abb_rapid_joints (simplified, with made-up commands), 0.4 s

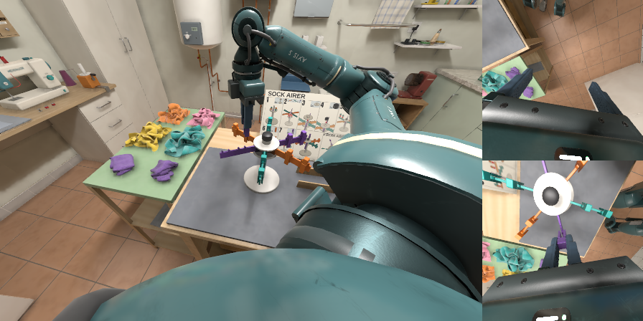R joints 89 70 -65 112 -80 113 159, 384 -339 305, 0 0 -100, -90 43 0, 15. L joints -25 142 59 88 -43 107 -138, 387 228 506, 0 0 -100, 0 100 0, 110. Torso joints 444. Base. Head -42 44. Camera 90 -55 546, 54 -48 -69, -67 -74 0
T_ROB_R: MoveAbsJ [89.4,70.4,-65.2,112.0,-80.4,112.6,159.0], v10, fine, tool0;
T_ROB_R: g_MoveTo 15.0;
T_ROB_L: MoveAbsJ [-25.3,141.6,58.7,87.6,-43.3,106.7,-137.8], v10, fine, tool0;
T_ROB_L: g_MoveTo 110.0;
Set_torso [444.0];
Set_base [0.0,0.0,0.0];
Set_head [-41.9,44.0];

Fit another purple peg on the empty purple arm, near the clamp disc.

T_ROB_R: MoveAbsJ [89.0,70.0,-71.6,113.1,-83.7,106.3,158.3], v100, fine, tool0;
T_ROB_R: g_MoveTo 0.0;
T_ROB_L: MoveAbsJ [-25.3,141.7,58.8,87.2,-43.3,107.0,-138.0], v10, fine, tool0;
Set_torso [442.5];
Set_base [0.1,0.1,0.0];
Set_head [-41.8,43.9];
